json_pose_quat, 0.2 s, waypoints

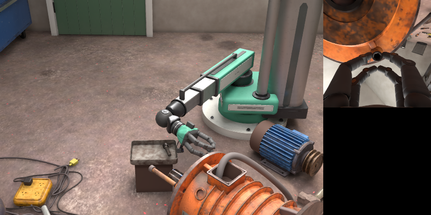R 247 751 310, -73 68 -13, -62 -72 -31, 19, tips 19 -17 146, 18 18 146, -18 8 145, -18 -8 144. Camera 349 1907 1184, 6 -86 -51, -100 -6 -1
{"arm": {"position": [0.247, 0.751, 0.310], "rotation": [0.334, -0.735, 0.162, 0.567], "gripper": 0.019, "thumb": [0.019, -0.017, 0.146], "index": [0.018, 0.018, 0.146], "middle": [-0.018, 0.008, 0.145], "ring": [-0.018, -0.008, 0.144]}}

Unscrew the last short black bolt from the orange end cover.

{"arm": {"position": [0.246, 0.750, 0.309], "rotation": [0.345, -0.736, 0.152, 0.562], "gripper": 0.002, "thumb": [0.019, 0.007, 0.134], "index": [0.018, -0.016, 0.128], "middle": [-0.018, -0.019, 0.128], "ring": [-0.018, 0.019, 0.127]}}
